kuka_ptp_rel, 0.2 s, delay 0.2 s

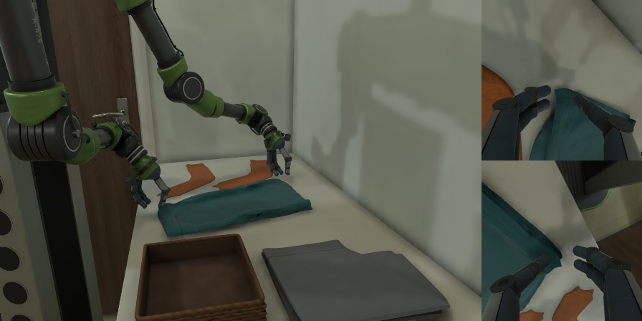R joints -97 1 83 -43 -88 -68, 118 190 45, 6 17 -98, -99 15 -3, 35, tips 0 -27 146, 12 25 147, -12 25 147. L joints 49 21 53 58 -84 68, 503 507 46, 27 -16 -95, 63 -72 30, 33, tips 0 26 145, 12 -25 146, -12 -25 146. Torso joints 747. Base. Camera 523 -778 469, -13 95 -28, 99 13 -3

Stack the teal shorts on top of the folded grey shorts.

R: PTP_REL {A1 2.18, A2 -2.59, A3 5.39, A4 0.36, A5 -2.26, A6 0.95}
R: GRIP(52.9)
R: SET_thumb({thumb_x 0.0, thumb_y -6.1, thumb_z 0.0})
R: SET_index({index_x 0.0, index_y 6.2, index_z 0.0})
R: SET_middle({middle_x 0.0, middle_y 6.2, middle_z 0.0})
L: PTP_REL {A1 -1.62, A2 -2.20, A3 8.08, A4 -4.43, A5 -3.85, A6 4.93}
L: GRIP(33.7)
